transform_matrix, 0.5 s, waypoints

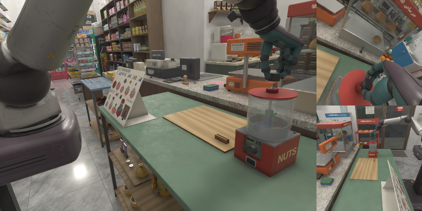R 677 -210 287, 0 0 -100, 96 -29 0, 25, tips 15 27 124, 24 67 125, 6 66 125, -10 42 56, -22 41 51. Base. Camera 128 -511 391, 45 84 -31, 87 -50 -7
matrix: 0.290 0.957 0.000 0.677 0.957 -0.290 0.003 -0.210 0.003 -0.001 -1.000 0.287; gripper: 0.025; thumb: 0.015 0.027 0.124; index: 0.024 0.067 0.125; middle: 0.006 0.066 0.125; ring: -0.010 0.042 0.056; little: -0.022 0.041 0.051
base: 0.000 0.000 0.000

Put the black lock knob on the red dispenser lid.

matrix: 0.290 0.957 0.000 0.677 0.957 -0.290 0.003 -0.209 0.002 -0.001 -1.000 0.282; gripper: 0.010; thumb: 0.016 0.043 0.119; index: 0.023 0.060 0.123; middle: 0.005 0.057 0.122; ring: -0.011 0.042 0.056; little: -0.021 0.041 0.051
